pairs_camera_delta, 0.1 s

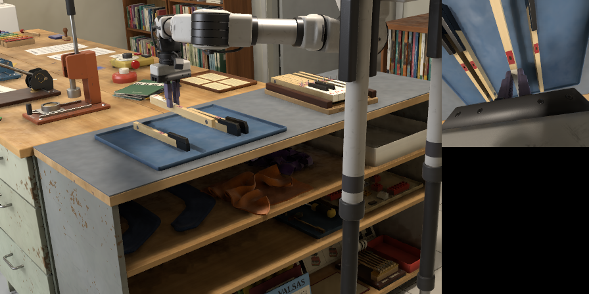R -141 -131 1784, 4 94 34, -82 23 -53, 12. Camera 573, -5 -94 -34

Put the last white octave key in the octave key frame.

position x=+53 y=-26 z=+25 rotation rx=+0.3 ry=+10.5 rz=+3.4 grip=-12
